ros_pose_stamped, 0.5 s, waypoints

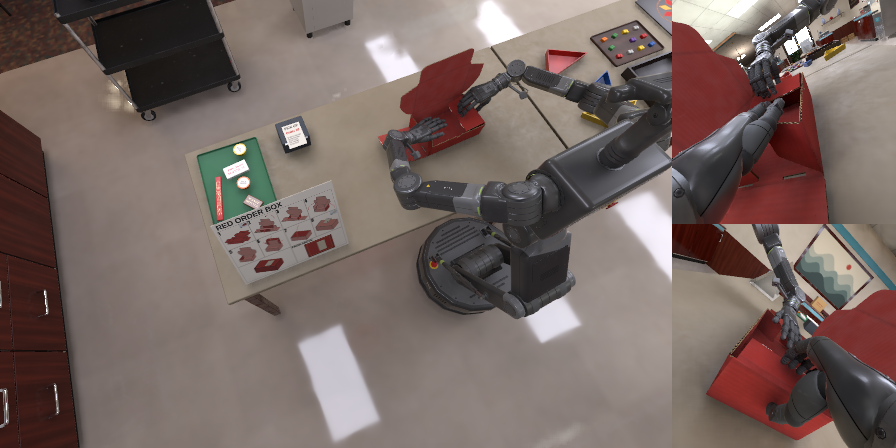R 500 -95 67, 2 39 -92, 5 92 39, 61, tips 15 10 124, 21 86 125, 4 87 125, -12 83 122, -27 83 111. L 481 106 12, -11 -45 -89, -21 88 -42, 29, tips 55 -104 74, 27 -144 96, 4 -153 102, -17 -145 98, -40 -124 82. Base. Camera -109 812 1309, 32 -14 -94, -46 -89 -3
right_pose: {position: {x: 0.5001, y: -0.0954, z: 0.0669}, orientation: {x: 0.024, y: 0.980, z: 0.199, w: 0.005}}
right_gripper: {position: 0.0612}
right_thumb: {thumb_x: 0.0147, thumb_y: 0.0103, thumb_z: 0.1238}
right_index: {index_x: 0.0211, index_y: 0.0858, index_z: 0.1252}
right_middle: {middle_x: 0.0038, middle_y: 0.0871, middle_z: 0.1252}
right_ring: {ring_x: -0.0124, ring_y: 0.0832, ring_z: 0.1218}
right_little: {little_x: -0.0266, little_y: 0.0831, little_z: 0.1106}
left_pose: {position: {x: 0.4808, y: 0.1062, z: 0.0119}, orientation: {x: 0.093, y: -0.967, z: 0.223, w: 0.076}}
left_gripper: {position: 0.0295}
left_thumb: {thumb_x: 0.0551, thumb_y: -0.1038, thumb_z: 0.0739}
left_index: {index_x: 0.0271, index_y: -0.1436, index_z: 0.0964}
left_middle: {middle_x: 0.0044, middle_y: -0.1530, middle_z: 0.1021}
left_ring: {ring_x: -0.0175, ring_y: -0.1446, ring_z: 0.0977}
left_little: {little_x: -0.0402, little_y: -0.1241, little_z: 0.0822}
base: {forward: 0.0000, left: 0.0000, turn_left: 0.000}

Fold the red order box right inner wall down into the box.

right_pose: {position: {x: 0.5007, y: -0.0985, z: 0.0549}, orientation: {x: 0.024, y: 0.992, z: 0.127, w: 0.004}}
right_gripper: {position: 0.0384}
right_thumb: {thumb_x: 0.0150, thumb_y: 0.0192, thumb_z: 0.1239}
right_index: {index_x: 0.0212, index_y: 0.0797, index_z: 0.1252}
right_middle: {middle_x: 0.0038, middle_y: 0.0814, middle_z: 0.1252}
right_ring: {ring_x: -0.0124, ring_y: 0.0787, ring_z: 0.1218}
right_little: {little_x: -0.0275, little_y: 0.0810, little_z: 0.1090}
left_pose: {position: {x: 0.4771, y: 0.1081, z: 0.0021}, orientation: {x: 0.091, y: -0.968, z: 0.222, w: 0.079}}
left_gripper: {position: 0.0310}
left_thumb: {thumb_x: 0.0577, thumb_y: -0.1018, thumb_z: 0.0757}
left_index: {index_x: 0.0270, index_y: -0.1431, index_z: 0.0971}
left_middle: {middle_x: 0.0044, middle_y: -0.1531, middle_z: 0.1020}
left_ring: {ring_x: -0.0177, ring_y: -0.1448, ring_z: 0.0974}
left_little: {little_x: -0.0401, little_y: -0.1226, little_z: 0.0852}
